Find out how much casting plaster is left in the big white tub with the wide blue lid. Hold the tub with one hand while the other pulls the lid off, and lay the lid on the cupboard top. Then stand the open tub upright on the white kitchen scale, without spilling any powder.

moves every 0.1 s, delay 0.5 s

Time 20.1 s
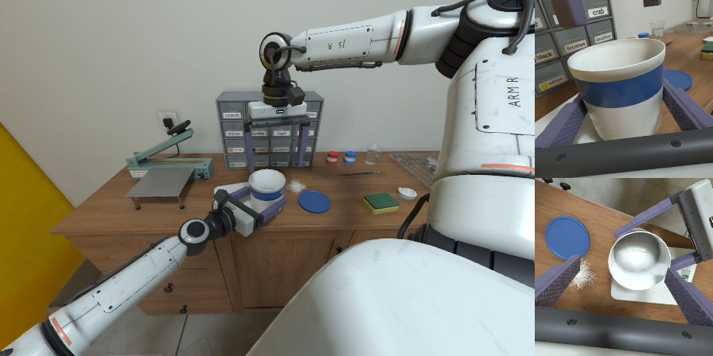C535 R501566357501600502402501479128e568493324 L500591360563518575577500436101e422567243

hold
R500504500
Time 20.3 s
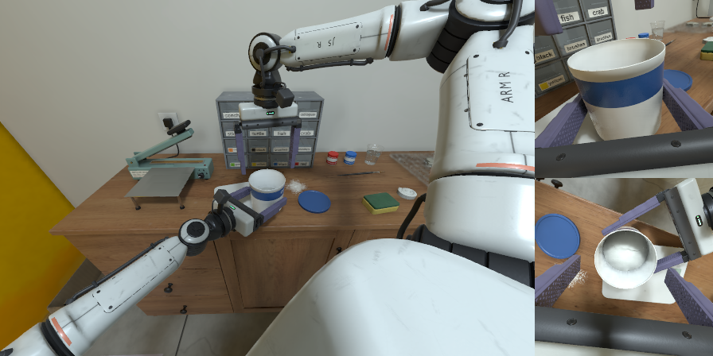C535 R497566356500600502402501478128e565492324 L500591360563518575577500436101e422567243

R500510500
R500520501
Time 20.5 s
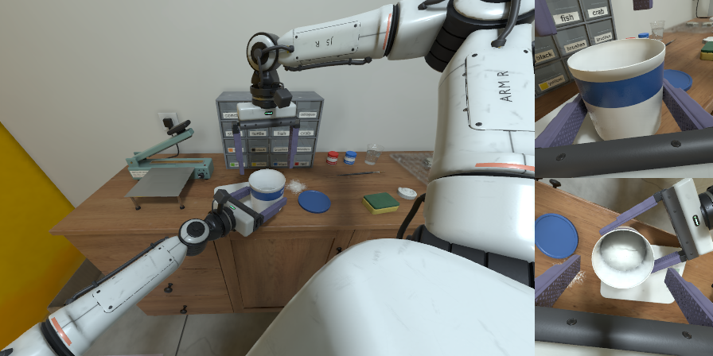C535 R496566356500600502402500478128e565492324 L500591360563518575577500436101e422567243

R500526501
R500521500
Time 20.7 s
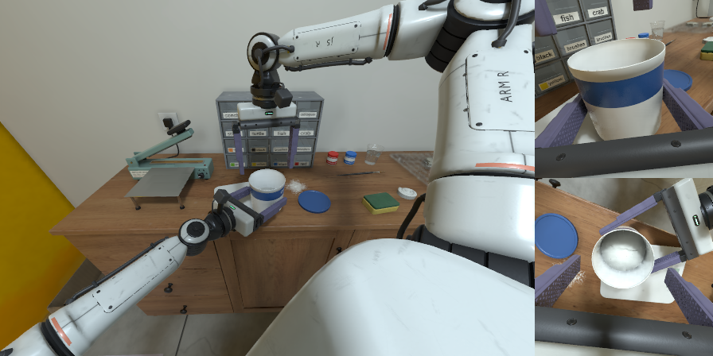C535 R496566356500600502402500478128e565492324 L500591360563518575577500436101e422567243

R501512499500500500465
R500505499
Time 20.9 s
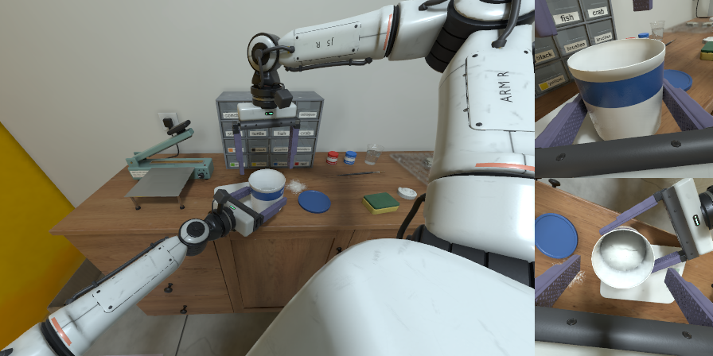C535 R496567356500600502402500478128e565492324 L500591360563518575577500436101e422567243

R500502500
hold
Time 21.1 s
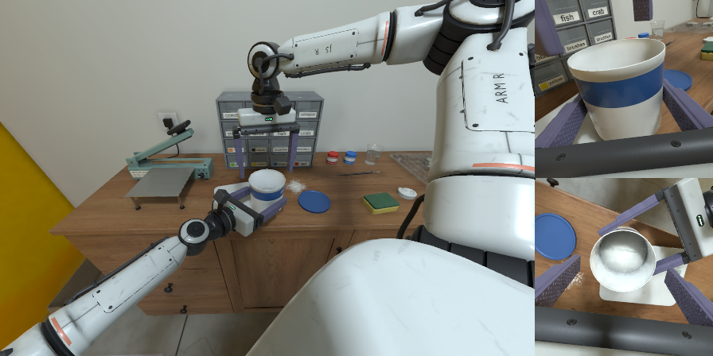C535 R496571356500600502402500478128e565493325 L500591360563518575577500436101e422567244

hold
hold
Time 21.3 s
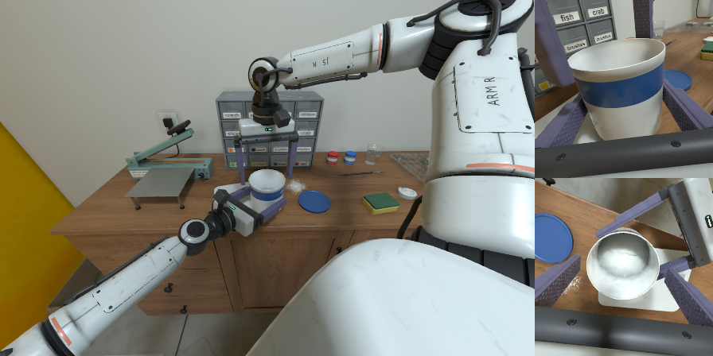C535 R496576356500600502402500478128e565494326 L500591360563518575577500436101e422567243

hold
hold
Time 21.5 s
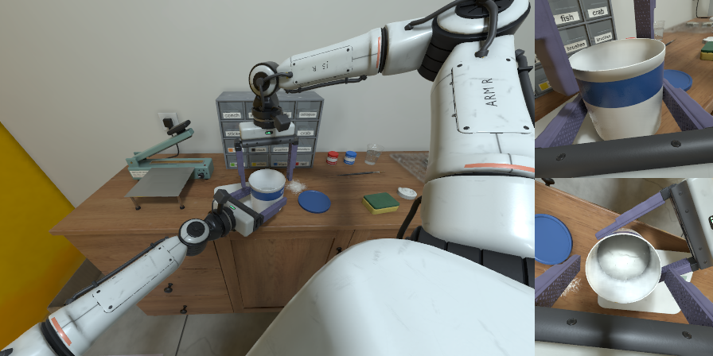C535 R497577356500600502402500478128e565495327 L500591360563518575577500436101e422567243

L500499500500500500527
hold
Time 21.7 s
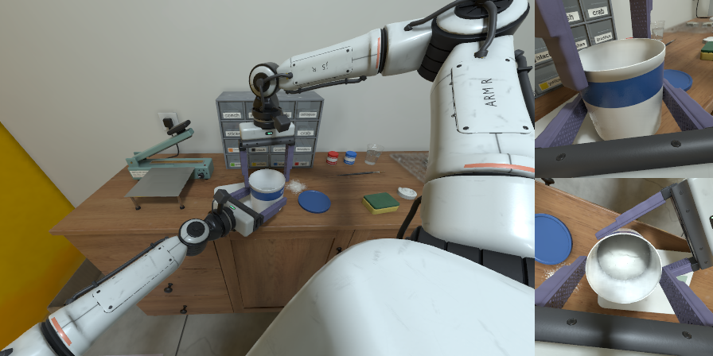C535 R497578356500600502402500478107e565495327 L500591360563518575577500436101e422567243

hold
hold
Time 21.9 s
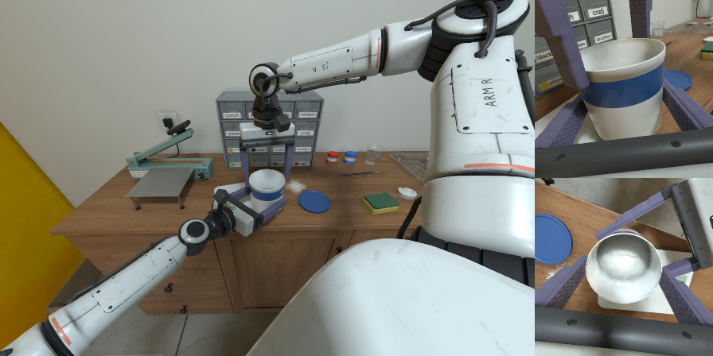C535 R497578356500600502402500478106e565495327 L500591360563518575577500436101e422567243

hold
hold
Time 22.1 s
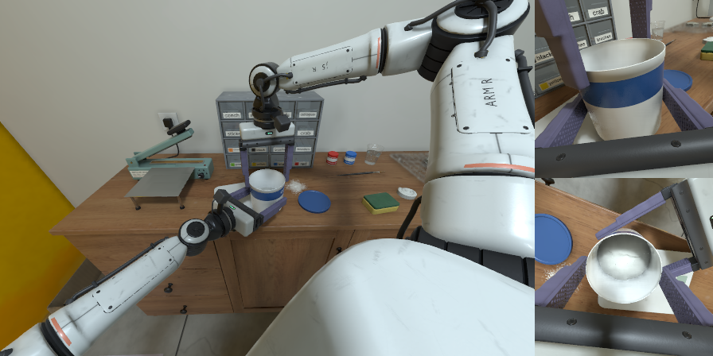C535 R497578356500600502402500478106e565495327 L500591360563518575577500436101e422567243

L500501499
L499501498
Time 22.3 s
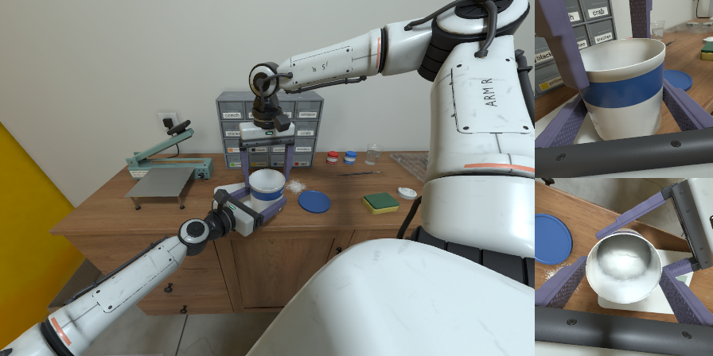C535 R497578356500600502402500478107e565495327 L500591360563518575577500436105e422567243

L496500495
L489500487
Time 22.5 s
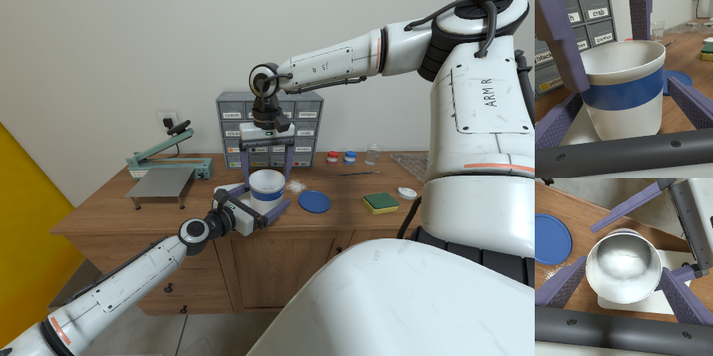C535 R497578356500600502402500478107e565495327 L500590360563518575577500436128e422567244

L481499478
R499498500 L474498469
R499497500 L471496464
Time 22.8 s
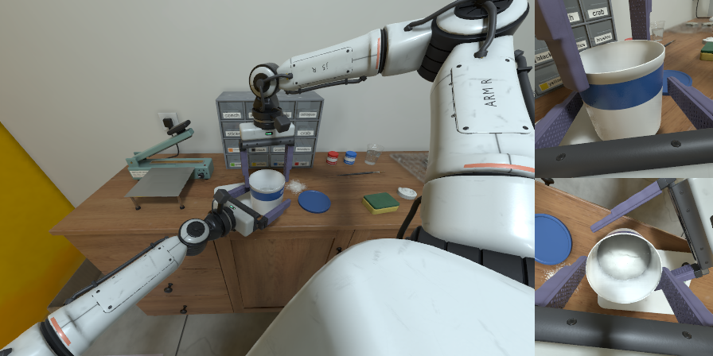C535 R497578356500600502402500478107e565495327 L500591360563518575577500436128e422567243

R499496500 L470488463
R498495502 L471480464
